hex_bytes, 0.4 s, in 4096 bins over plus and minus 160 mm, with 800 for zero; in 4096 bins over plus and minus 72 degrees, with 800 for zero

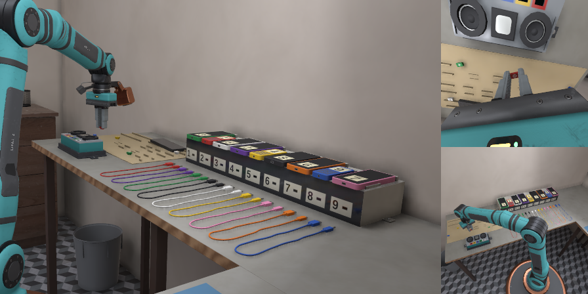R -430 274 1652, 1 100 0, -88 1 48, 17. Camera 360, 1 20 98, 100 -5 0

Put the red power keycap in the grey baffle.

C11A247938027F49E7EE3
